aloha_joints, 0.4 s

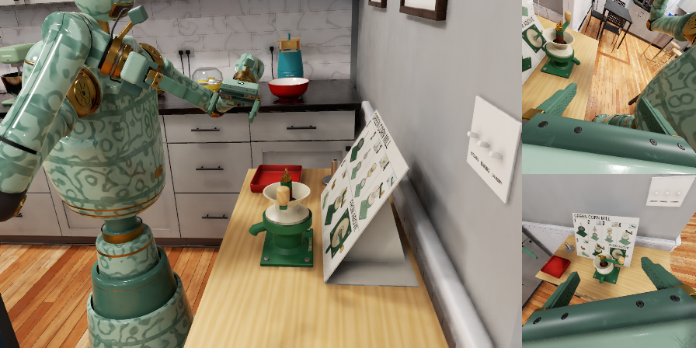R joints 12 67 45 138 -121 105 -21, 374 -345 407, 77 33 -54, 44 -89 8, 110. L joints 45 37 -30 121 -104 93 -53, 365 64 259, -16 -86 -47, -98 8 19, 110. Torso joints 366. Base. Camera 611 -1099 567, -13 91 -39, 99 12 -5
[0.778, 0.652, -0.524, 2.115, -1.813, 1.628, -0.920, 1.00, 0.202, 1.177, 0.793, 2.402, -2.105, 1.836, -0.366, 1.00, 0.366, 0.000, 0.000, 0.000]

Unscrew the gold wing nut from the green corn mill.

[0.772, 0.659, -0.518, 2.118, -1.806, 1.629, -0.927, 1.00, 0.210, 1.184, 0.788, 2.410, -2.102, 1.833, -0.352, 1.00, 0.366, 0.025, -0.071, -0.166]
